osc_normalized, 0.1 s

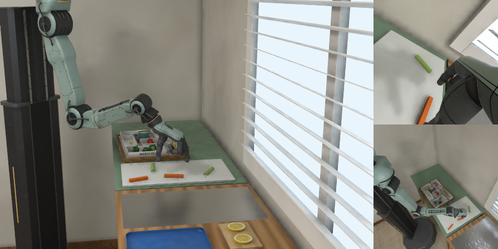R 612 116 89, -1 1 -100, 85 53 0, 67, tips 20 -3 149, 19 115 150, 8 52 90, -13 48 79. Base. Camera 1802 -1480 743, -56 79 -25, 82 57 0

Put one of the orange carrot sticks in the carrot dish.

[0.008, -0.012, -0.062, -0.001, 0.002, -0.009, -0.18, 0.000, 0.000, 0.000, 0.000, 0.000, 0.000, 0.000, 0.000, 0.000, 0.000, 0.000, 0.000, 0.000, 0.000, 0.000]
